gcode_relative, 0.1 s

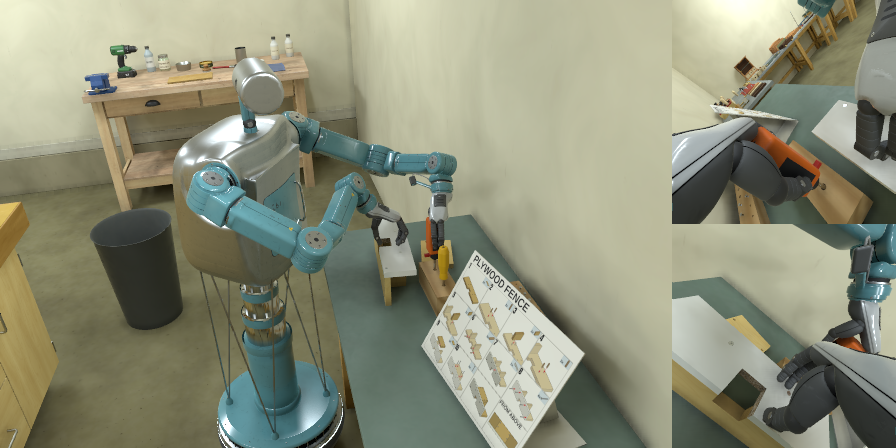R 418 111 145, 0 0 -100, 92 39 0, 40, tips 15 19 124, 21 74 126, 4 74 125. L 568 103 173, 0 -3 -100, -27 96 -3, 34, tips 27 -20 124, 19 -72 126, 4 -68 125. Base. Camera 936 -1364 1055, -37 80 -47, 92 38 -8

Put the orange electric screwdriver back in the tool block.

T1 G91 G1 X0.0 Y0.0 Z0.0 A0.0 B0.0 C0.0 S39.8
T2 G91 G1 X-0.5 Y0.1 Z-4.1 A0.0 B0.0 C0.0 S19.7
